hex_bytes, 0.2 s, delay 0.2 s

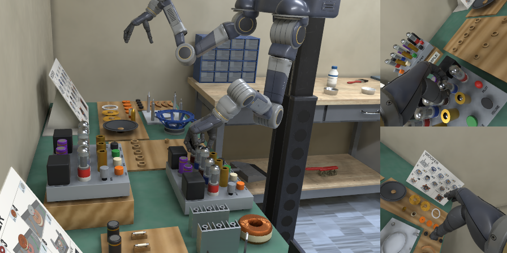R -232 220 1857, 0 100 0, -97 0 -25, 96, tips 15 -12 123, 21 106 124, 4 106 125, -13 107 122, -28 104 102. L 60 480 1159, 0 100 0, 99 0 -10, 22, tips 15 -28 124, 24 -64 125, 6 -65 124, -10 -43 56, -22 -42 51. Base. Camera 595, 2 33 95, 100 -6 0

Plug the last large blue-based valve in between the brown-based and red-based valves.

8008008008008008000008008008008008008008008008008008008008008008007FD8037AC8077FB7E1B707FB85D80F8097C080A7FF7C480A800800800800800800800800800
